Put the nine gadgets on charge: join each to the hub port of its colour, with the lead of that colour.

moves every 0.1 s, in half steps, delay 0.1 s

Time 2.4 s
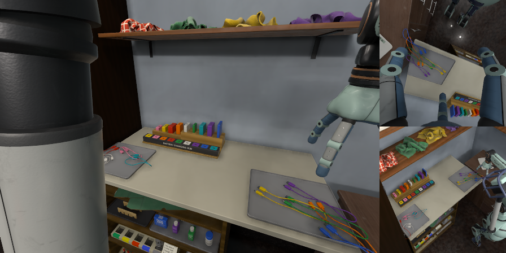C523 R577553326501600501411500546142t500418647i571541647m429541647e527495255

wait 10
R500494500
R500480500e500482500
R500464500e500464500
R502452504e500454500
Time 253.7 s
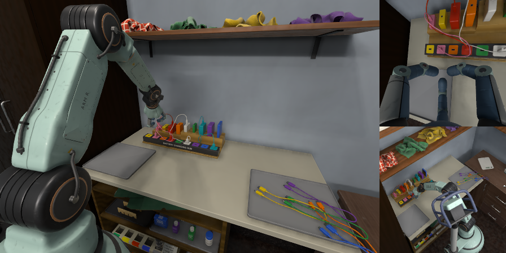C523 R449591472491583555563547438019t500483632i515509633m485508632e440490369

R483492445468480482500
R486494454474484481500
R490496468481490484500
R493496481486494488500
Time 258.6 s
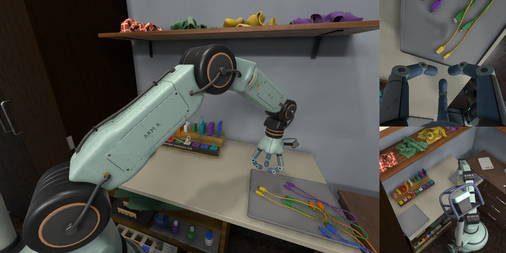C523 R577610389497600499447498415023t500481632i517510633m483510632e509513351

R571534462500518496500
R558534468500514496500
R544530476501510497500
R530526484501506497500
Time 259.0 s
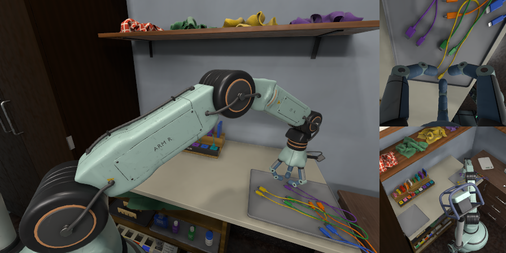C523 R593617380499600500435499424023t500481632i517510633m483510632e519525348

R520520490
R512514493499502498500
R505506497
hold
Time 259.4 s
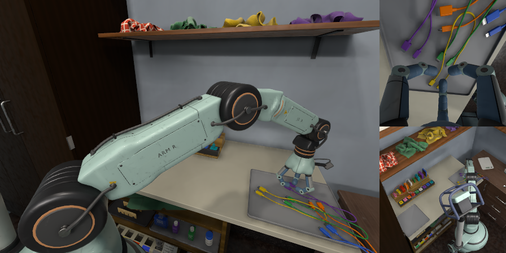C523 R598621377500600500433500426023t500481632i517510633m483510632e522531346

hold
R500500500
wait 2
R499518487501506502500
R499538471499512503500
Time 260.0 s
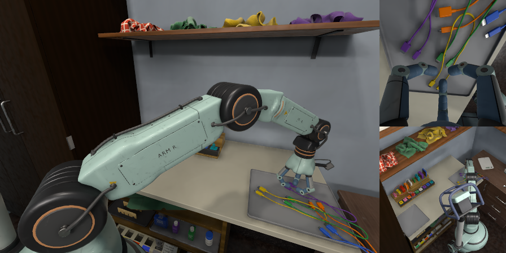C523 R598621377500600500433500426023t500481632i517510633m483510632e522531346

R499550463498514504500
R498550466499514503500
R498540478502508499500
R499528491501500495500
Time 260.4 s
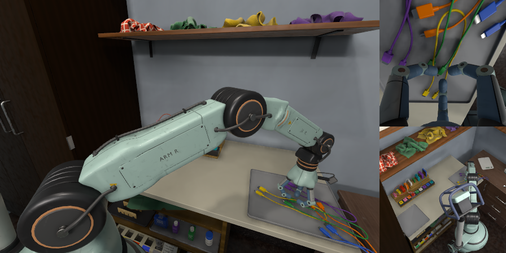C523 R598631371497600499426498433023t500481632i517510633m483510632e524534344

R500520500
R503516505
R510508508
R514502512
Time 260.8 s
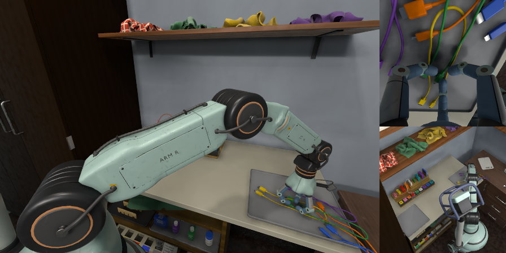C523 R598636370500600500426500433023t500481632i517510633m483510632e525535344

R515504514
R513506513
R512508512
R510510508m498500501
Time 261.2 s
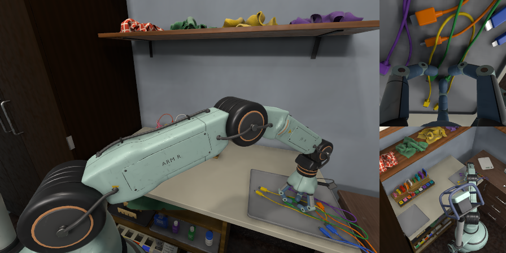C523 R601637372500600500426500433023t500481632i517510633m484510631e526540345

R506510506m498500502
hold
hold
Rm499501502
